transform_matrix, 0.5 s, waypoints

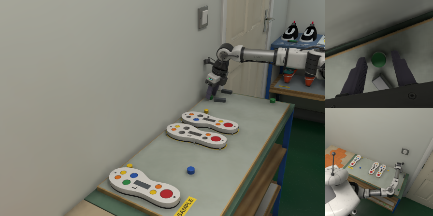R 909 -24 42, 29 9 -95, 30 -96 0, 41. Base. Camera -97 833 623, 78 -45 -44, -53 -85 -5
matrix: 0.910 0.297 0.289 0.909 0.283 -0.955 0.090 -0.024 0.303 0.000 -0.953 0.042; gripper: 0.041
base: 0.000 0.000 0.000

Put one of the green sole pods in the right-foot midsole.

matrix: 0.910 0.297 0.289 0.909 0.283 -0.955 0.090 -0.024 0.303 0.000 -0.953 0.037; gripper: 0.015
